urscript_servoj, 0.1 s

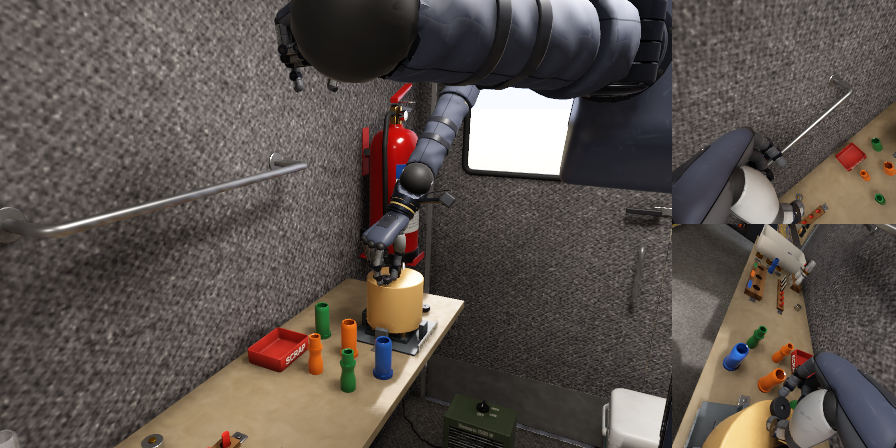R joints 92 14 -138 95 51 -6 41, 456 19 915, 0 0 -100, 26 97 0, 14, tips 16 25 125, 16 66 126, 6 43 64, -10 41 58, -22 41 52. L joints 90 71 -53 130 82 -98 54, 426 284 1313, 0 0 -100, -100 0 0, 29, tips 15 -17 125, 15 -77 126, 6 -44 74, -10 -40 66, -21 -39 60. Torso joints 845. Base. Camera -20 852 1305, 57 -78 -27, -81 -58 -2
servoj([1.6024, 0.2379, -2.4152, 1.6541, 0.8987, -0.1094, 0.7138]) # right
rq_move(217) # right
set_thumb([0.016, 0.025, 0.125]) # right
set_index([0.016, 0.066, 0.126]) # right
set_middle([0.006, 0.043, 0.064]) # right
set_ring([-0.010, 0.041, 0.058]) # right
set_little([-0.022, 0.041, 0.052]) # right
servoj([1.5688, 1.2475, -0.9208, 2.2632, 1.4394, -1.7149, 0.9416]) # left
rq_move(178) # left
set_thumb([0.015, -0.017, 0.125]) # left
set_index([0.015, -0.077, 0.126]) # left
set_middle([0.006, -0.044, 0.074]) # left
set_ring([-0.010, -0.040, 0.066]) # left
set_little([-0.021, -0.039, 0.060]) # left
set_torso([0.845])
set_base([0.000, 0.000, 0.0000])

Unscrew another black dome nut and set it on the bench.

servoj([1.3886, 0.3965, -2.1132, 1.7381, 0.6864, -0.4763, 0.8724]) # right
rq_move(212) # right
set_thumb([0.016, 0.024, 0.124]) # right
set_index([0.016, 0.070, 0.126]) # right
set_middle([0.006, 0.043, 0.065]) # right
set_little([-0.021, 0.041, 0.052]) # right
servoj([1.5638, 1.2554, -0.9207, 2.2666, 1.4392, -1.7076, 0.9391]) # left
set_thumb([0.015, -0.016, 0.125]) # left
set_torso([0.847])
set_base([0.000, 0.000, 0.0003])
